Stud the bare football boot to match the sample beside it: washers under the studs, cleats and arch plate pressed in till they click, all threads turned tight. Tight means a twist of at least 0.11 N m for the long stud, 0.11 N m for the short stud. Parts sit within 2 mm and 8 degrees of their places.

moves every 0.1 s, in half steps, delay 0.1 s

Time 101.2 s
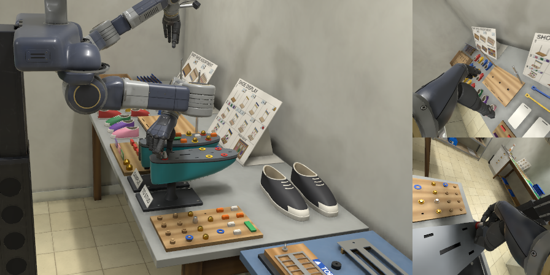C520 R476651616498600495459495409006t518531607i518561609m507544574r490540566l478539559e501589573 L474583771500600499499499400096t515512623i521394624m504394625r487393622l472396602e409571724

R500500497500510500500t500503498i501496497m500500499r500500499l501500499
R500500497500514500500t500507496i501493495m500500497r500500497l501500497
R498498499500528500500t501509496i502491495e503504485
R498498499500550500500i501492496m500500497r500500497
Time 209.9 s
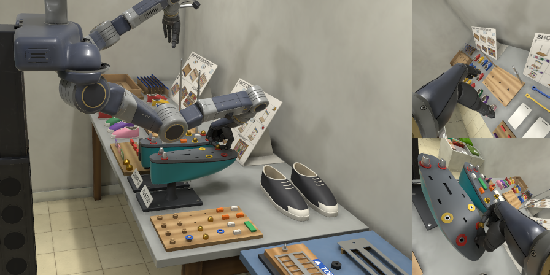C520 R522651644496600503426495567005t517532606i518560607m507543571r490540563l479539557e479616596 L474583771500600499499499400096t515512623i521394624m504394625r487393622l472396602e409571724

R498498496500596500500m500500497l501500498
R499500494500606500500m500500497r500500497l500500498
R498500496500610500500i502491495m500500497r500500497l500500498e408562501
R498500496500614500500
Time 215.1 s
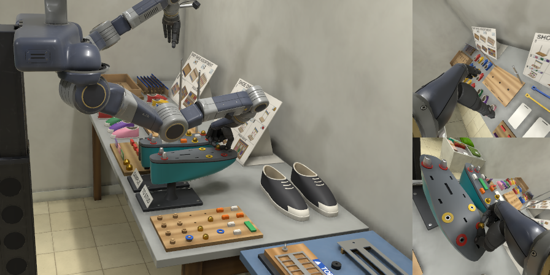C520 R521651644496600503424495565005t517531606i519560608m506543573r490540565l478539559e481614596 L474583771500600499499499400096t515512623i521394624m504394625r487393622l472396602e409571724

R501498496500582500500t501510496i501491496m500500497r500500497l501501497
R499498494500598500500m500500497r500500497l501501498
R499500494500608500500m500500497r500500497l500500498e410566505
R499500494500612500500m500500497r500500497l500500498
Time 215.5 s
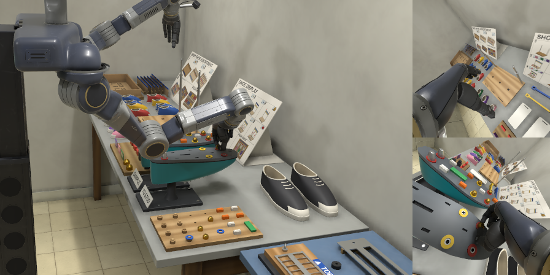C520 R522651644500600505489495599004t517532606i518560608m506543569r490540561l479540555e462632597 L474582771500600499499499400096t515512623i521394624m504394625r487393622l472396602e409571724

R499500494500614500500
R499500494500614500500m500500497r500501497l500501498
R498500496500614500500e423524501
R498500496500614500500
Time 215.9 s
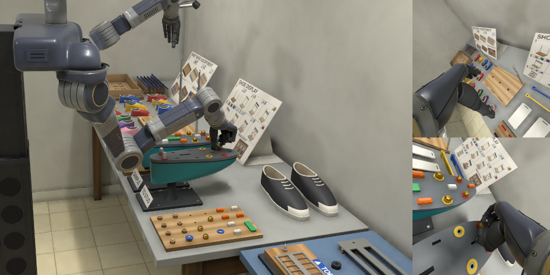C520 R522651643503600504559495580004t517533606i518560608m506543566r490540558l479540553e448640595 L474583771500600499499499400096t515512623i521394624m504394625r487393622l472396602e409571724

R498502496498614499500m500501498r499501498l500501499
R498502496498614499500
R498500496498614499500
R497500498499614502500
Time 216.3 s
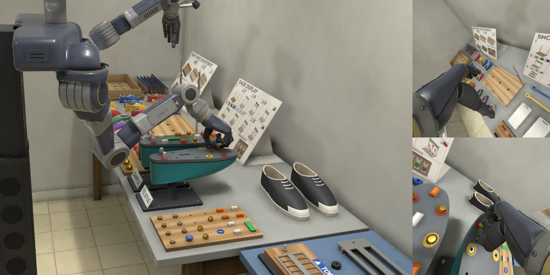C520 R521651643505600501600495508005t517533606i518560608m506544564r490541557l478541552e436639599 L474582771500600499499499400096t515512623i521394624m504394625r487393622l472396602e409571724

R497500498500614500500m500501499r500502499l500500499
R497500498498610499500
R498500496498592499500
R498500496500568500500
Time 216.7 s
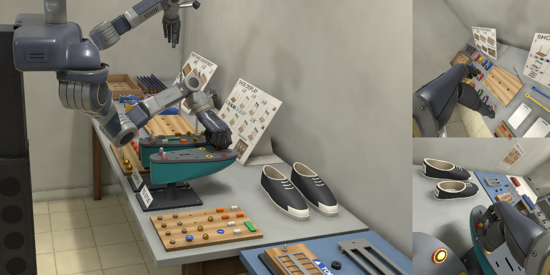C520 R521651643504600496574494433005t517533606i518560608m506545563r490543556l478541551e441626611 L474583771500600499499499400096t515512623i521394624m504394625r487393622l472396602e409571724

R498498496500538500500
R499498494502514501500
hold
hold
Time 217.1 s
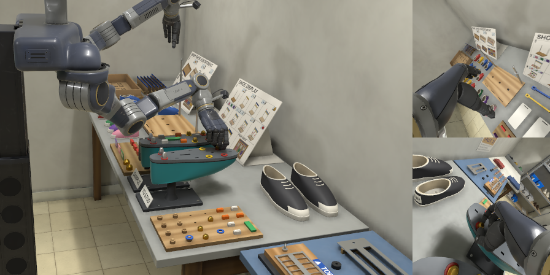C520 R521651643503600496555494417005t517532606i518560608m506545563r490543556l478541551e447618615 L474583771500600499499499400096t515512623i521394624m504394625r487393622l472396602e409571724

R501500496500494500500t501505498i501495498
R501500496500484500500t500501500i500499500e487506501
R501500496500462500500t500499500i500501500
R501500496502438501500t500497501i500503500
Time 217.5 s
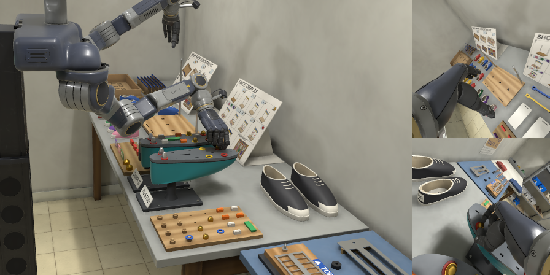C520 R521651643504600496562494422006t517532607i518560609m506545563r490543556l478541551e445619615 L474582771500600499499499400096t515512623i521394624m504394625r487393622l472396602e409571724

R501502496502412501500t500496500i500504500
R501500496500394500500t499497500
R500498497500386500500
R501498498500384500500t500501499i500501499m500499504r500498504l500499503
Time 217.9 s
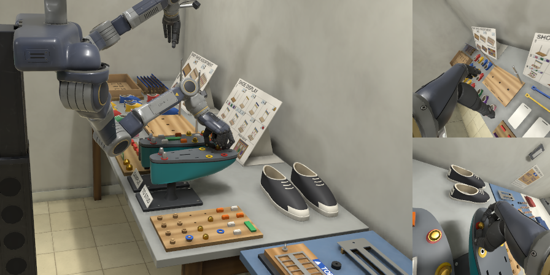C520 R521652643504600499598495479012t517528607i518564609m506545563r490543556l478541551e437632606 L474582771500600499499499400096t515512623i521394624m504394625r487393622l472396602e409571724

R503498500501384498500m500498507
R502498501503384500500m500498507r500498507l501498506
R500498500503384500500m500500506r500500504l501499503
R500500500502382501500m500500505r500500504e566486498
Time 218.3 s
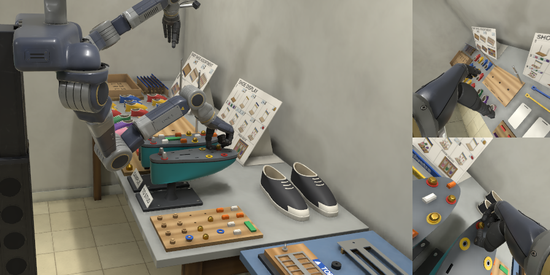C520 R522652643504600502579496561010t517529606i518565608m506543570r490541561l478540555e439641597 L474582771500600499499499400096t515512623i521394624m504394625r487393622l472396602e409571724

R500498500502382501500r500500502l500500502
R499496502502382501500r500500502
R499498502502382501500r500500502
R497498500503384502500l501500502e600430505
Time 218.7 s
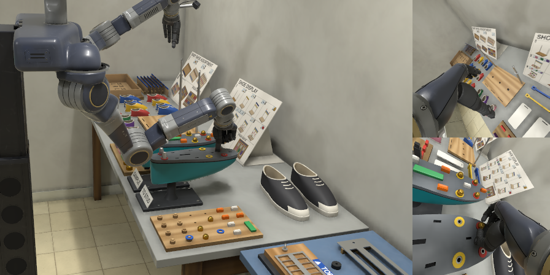C520 R522652644501600504493496600010t517529606i518565608m506543574r490541565l478539558e461633597 L474583771500600499499499400096t515512623i521394624m504394625r487393622l472396602e409571724

R497496498503392502500r500499501
R497496498502402501500r500499501
R497496498500414500500
R497496498500428500500
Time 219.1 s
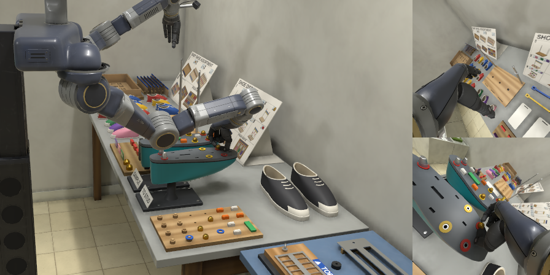C520 R522652645497600504433495574010t517529606i518565608m506543574r490540566l479539559e474621597 L474583771500600499499499400096t515512623i521394624m504394625r487393622l472396602e409571724

R496498495500454500500
R496498495500480500500
hold
hold
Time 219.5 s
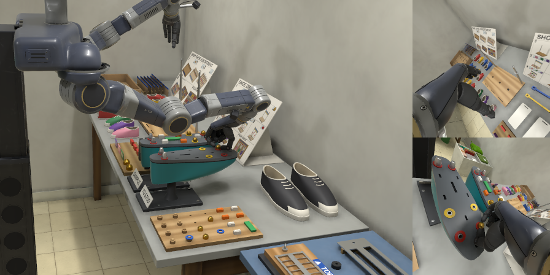C520 R521651645496600503414495551010t517529606i518565608m506543574r490540566l479539559e483609596 L474583771500600499499499400096t515512623i521394624m504394625r487393622l472396602e409571724

Ri500499500
R498498496500502500500t500505500i500495500
R498498496500504500500
R498500496500504500500i500495500
R497500498500506500500t500500499i500497499
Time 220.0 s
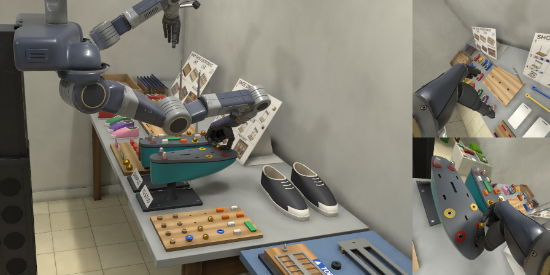C520 R522651644496600503415495553005t517532606i518562608m506543574r490540566l479539559e483609596 L474583771500600499499499400096t515512623i521394624m504394625r487393622l472396602e409571724

R497500498500512500500t501507496i502491495m500500498r500500498l500500498
R498500496502520501500t502514492i503486491m500500497r500500497
R498498496502538501500t502517491i503485490m500500497l501500497
R498498496500558500500t502518491i503483490m500500497r500500497
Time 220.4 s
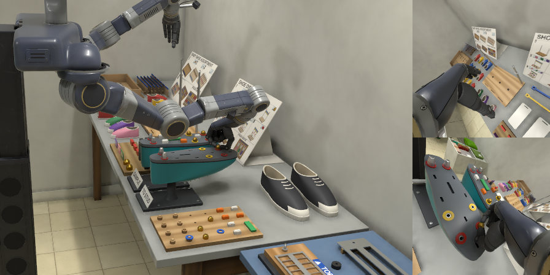C520 R522652644496600503420495560004t517533606i518560607m507543572r490540565l479539558e481613596 L474583771500600499499499400096t515512623i521394624m504394625r487393622l472396602e409571724

R498500496500580500500i503483490m500500497r500500497l501501498e437568506
R498500496500596500500m500500497l500500498
R498500496500606500500t503518490m500500497r500500497l500500498
R498500496500610500500
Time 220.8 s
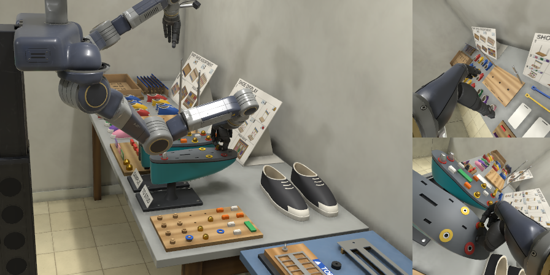C520 R522651644498600505465495594004t516533606i518560608m507543568r490540561l479540555e468627597 L474582771500600499499499400096t515512623i521394624m504394625r487393622l472396602e409571724

R500502497500610500500t504518490m500500497r500501497l500501498e408550501
R498502496500610500500
R498502496500612500500
R498502496498608499500m500501498r500501498l500501498
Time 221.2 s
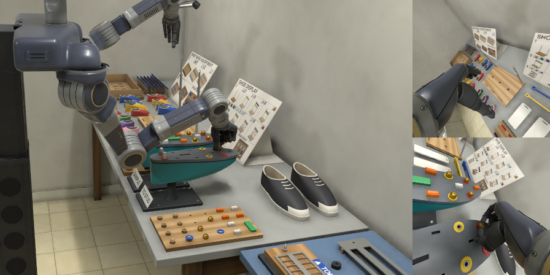C520 R522651643502600505545495589004t516533606i518560608m507543565r490541558l479540553e448639596 L474583771500600499499499400096t515512623i521394624m504394625r487393622l472396602e409571724

R498500496498588499500
R500500497500566500500e470494515
R500500497500556500500m500501499r499501499
R500500497498554499500
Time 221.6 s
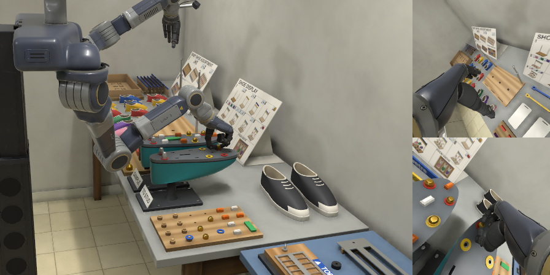C520 R522651643504600503590495542004t517533606i518560608m507544563r490541556l478541551e438641597 L474583771500600499499499400096t515512623i521394624m504394625r487393622l472396602e409571724

R500500497498552499500
R500500497500552500500
R500500497500554500500
R500500497500554500500
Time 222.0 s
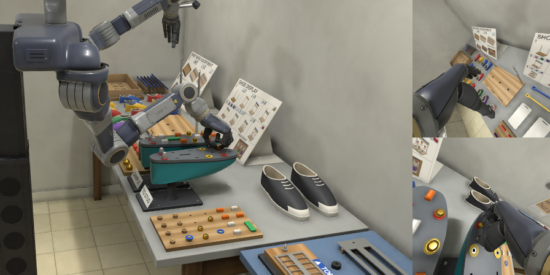C520 R521651643505600500600495504005t516533606i518560608m507545562r490542556l478541551e435638601 L474582771500600499499499400096t515512623i521394624m504394625r487393622l472396602e409571724

R498500496500552500500
R498500496500552500500
R498500496500554500500
R498500496500554500500
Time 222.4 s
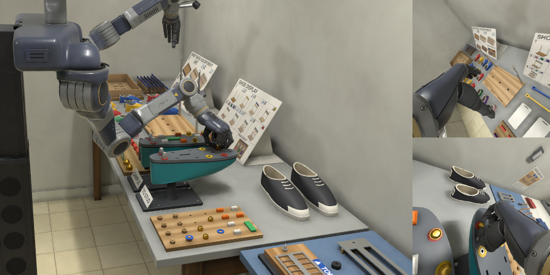C520 R521651643505600498594495465005t515533606i518560608m507545562r490542556l478541551e437632606 L474583771500600499499499400096t515512623i521394624m504394625r487393622l472396602e409571724

R500500497500552500500e523454533
R498502499500552500500
R498502499502552501500t508518489r500501500
R501502498502548501500
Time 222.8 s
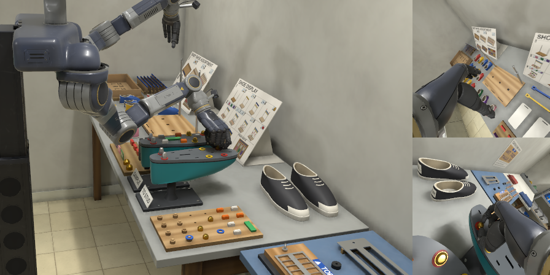C520 R521651643505600496573494432004t513533606i518560608m507545562r490542556l478541551e441624613 L474583771500600499499499400096t515512623i521394624m504394625r487393622l472396602e409571724

R501500498500530500500
hold
hold
hold
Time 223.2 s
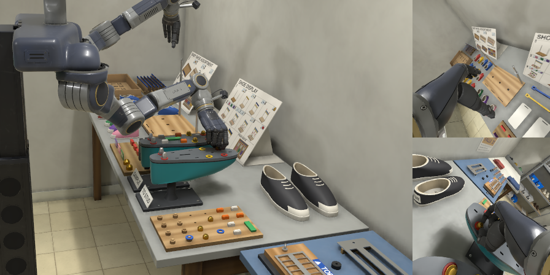C520 R520651643504600495556494417004t513533606i518559607m507545562r490543556l478541551e446617615 L474582771500600499499499400096t515512623i521394624m504394625r487393622l472396602e409571724

Rt508515491i502488493
R503502500t503506497i501495498
R503502500502502501500t500499500i500501500
Rt500497501i500502500
Rt500496500i499504500
Rt500495500i499504500
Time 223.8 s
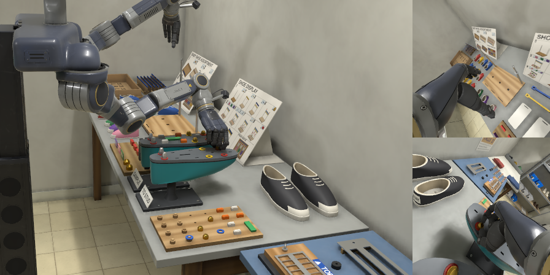C520 R521651643503600495555494417006t512532607i518561607m507545562r490543556l478541551e447617616 L474582771500600499499499400096t515512623i521394624m504394625r487393622l472396602e409571724

Rt502494501i499505500m500499505r500499504l501498502
Rt504496500m500499506l501498505
Rt504499499m500500506r500497504l501498505
Rt503501499i500501500m500500506r500499505l500499503
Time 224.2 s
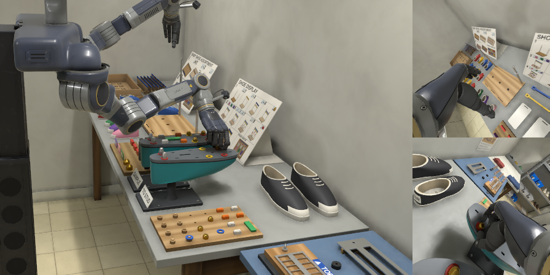C520 R521652643503600496555495417015t515525607i517566607m507544567r490542560l479539554e447617615 L474582771500600499499499400096t515512623i521394624m504394625r487393622l472396602e409571724

Ri500501500m500500505r500499505l500500502
Rm500499504r500500504l500500502
R500496497t501500500
R498482496m500500501r500500501l500500502
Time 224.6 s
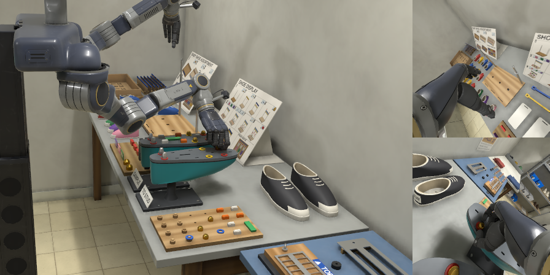C520 R521652643503600496555495417014t517527606i517567608m507544573r490540565l478539557e447617616 L474583771500600499499499400096t515512623i521394624m504394625r487393622l472396602e409571724

R497468493500496500500r500500501
R497470490500480500500m500500501
R497480483500458500500l501500501
R496490478500436500500
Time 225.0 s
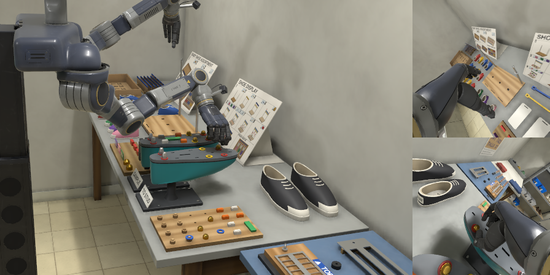C520 R521646642503600496564495423014t517527606i517567608m507543574r490540566l478539559e445618615 L474583771500600499499499400096t515512623i521394624m504394625r487393622l472396602e409571724

R495494472500420500500e451570458
R496496468501412498500e459566451
R497498466501412498500
R498498469500412500500
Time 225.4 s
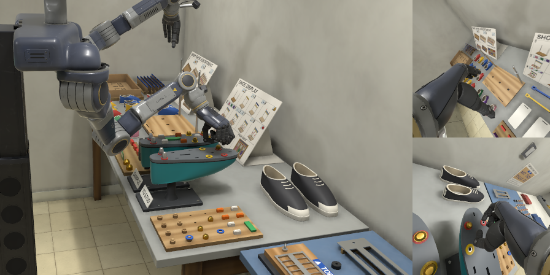C520 R520645636505600499596495472014t517527606i517567608m507543574r490540566l479539560e436632607 L474582771500600499499499400096t515512623i521394624m504394625r487393622l472396602e409571724

R498498469498410499500
R498498469500410500500
R498498469500412500500
R498498469500412500500
